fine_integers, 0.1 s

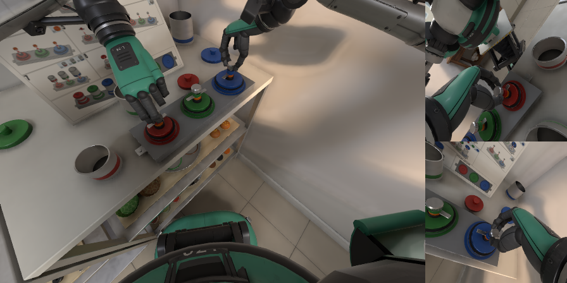R 588 -136 95, 3 2 -100, 83 55 4, 19, tips 14 30 124, 24 63 125, 6 65 125, -10 43 56, -22 41 51. L 419 85 95, 2 -14 -99, 95 30 -2, 19, tips 16 -30 124, 23 -65 125, 6 -64 124, -10 -43 56, -22 -41 51. Base. Camera 181 -12 352, 49 -10 -87, -14 -99 3
58830,-13636,9550,14820,27501,532,1897,1411,3002,12389,2360,6336,12478,609,6462,12457,-982,4298,5587,-2165,4145,5094,41869,8490,9530,17940,24510,-1548,1902,1566,-3031,12392,2334,-6470,12490,644,-6395,12425,-1004,-4300,5588,-2184,-4144,5061,0,0,0

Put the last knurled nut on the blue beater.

58979,-13581,9407,20581,23411,455,401,1736,4702,11886,2205,5457,12199,575,5779,12233,-993,4324,5568,-2119,4125,5128,41881,8497,9391,18675,24056,-1509,421,1579,-4622,11905,2227,-5719,12294,618,-5554,12085,-1019,-4324,5578,-2112,-4061,5114,4,-7,-3
